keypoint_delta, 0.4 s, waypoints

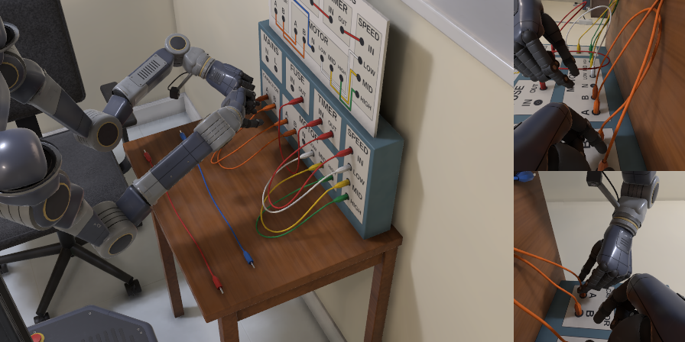R -38 1003 1259, 67 60 44, -41 -21 89, 11, tips 15 28 125, 16 65 125, 6 44 74, -10 40 66, -21 39 59. L -45 1049 1386, 75 63 20, -42 21 88, 9, tips 16 -30 124, 17 -62 125, 7 -44 65, -10 -42 57, -22 -41 52. Base. Camera 1120, -2 69 73, 100 3 0

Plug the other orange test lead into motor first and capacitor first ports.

R500500500499500504503501496t501501499i500500499m500500500r500500500l500500500 L499500500502499495498501503t499498500i498501500m500501509r500502508l501502508 B500500500
